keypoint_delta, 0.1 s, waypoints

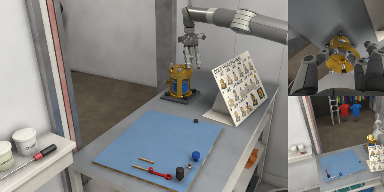R 244 515 1606, 0 100 0, 16 0 -99, 17, tips 0 -21 176, 30 94 176, 0 19 178, -30 99 175. Base. Camera 1522, -2 41 91, 100 4 0

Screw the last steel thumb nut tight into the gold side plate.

R500500500499500494503500504t500499500i500500500m500501500r500500500 B500500500
